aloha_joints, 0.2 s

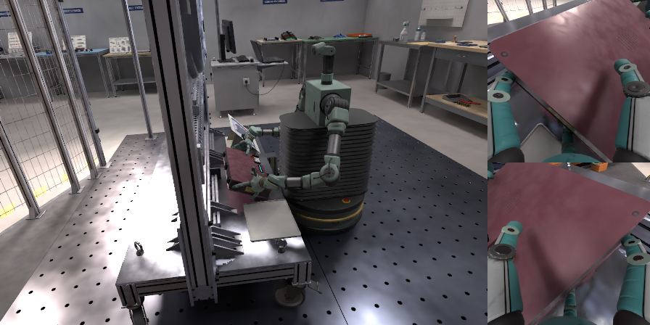R joints 10 25 -3 86 102 -72 75, 533 -204 433, 52 74 -43, 56 -68 -48, 142, tips 0 -82 147, 61 62 143, -74 47 144. L joints 17 43 -34 88 111 -39 67, 533 192 434, 53 -73 -43, -56 -68 48, 142, tips 0 82 146, 62 -62 142, -73 -45 145. Torso joints 33. Base. Camera 676 1656 1306, -8 -89 -44, -99 11 -4
[0.299, 0.744, -0.593, 1.540, 1.940, -0.687, 1.164, 1.00, 0.000, 0.082, 0.146, 0.062, -0.062, 0.142, -0.073, -0.045, 0.145, 0.179, 0.437, -0.048, 1.509, 1.773, -1.249, 1.302, 1.00, 0.000, -0.082, 0.147, 0.061, 0.062, 0.143, -0.074, 0.047, 0.144, 0.033, 0.000, 0.000, 0.000]

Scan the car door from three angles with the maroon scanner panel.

[0.348, 0.724, -0.609, 1.513, 2.037, -0.801, 1.126, 0.98, 0.000, 0.082, 0.146, 0.072, -0.009, 0.147, -0.071, -0.040, 0.147, 0.227, 0.441, -0.090, 1.473, 1.864, -1.316, 1.271, 0.99, 0.000, -0.082, 0.146, 0.078, 0.010, 0.145, -0.070, 0.040, 0.147, 0.034, 0.000, 0.000, 0.000]
